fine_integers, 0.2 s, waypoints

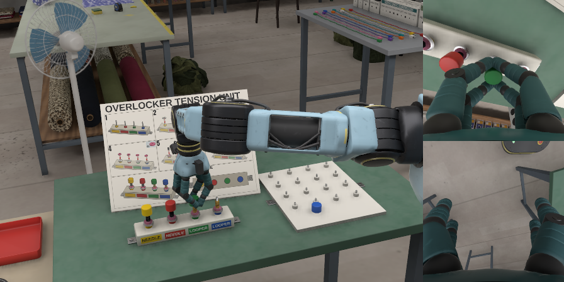R 361 -307 279, 0 0 -100, 0 100 0, 112, tips 19 -66 131, 19 66 131, -19 66 131, -19 -66 131. L 313 602 89, 0 0 -100, 56 -83 0, 0, tips 19 4 131, 19 -7 131, -19 -5 130, -19 6 131. Base. Camera -801 492 770, 90 5 -42, 3 -100 -5
36071,-30698,27926,-7,-31396,-3,11170,1858,-6585,13115,1857,6570,13121,-1857,6570,13121,-1857,-6570,13121,31322,60242,8872,30053,9132,-35,0,1852,418,13110,1857,-689,13142,-1857,-515,13049,-1857,617,13110,0,0,0

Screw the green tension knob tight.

36065,-30698,27916,-8,-31406,-16,11170,1858,-6583,13116,1857,6567,13123,-1857,6567,13123,-1857,-6567,13123,31374,60204,8896,31339,-464,35,11,1807,-438,12720,1857,709,12442,-1857,654,12451,-1857,-685,12508,-11,5,0
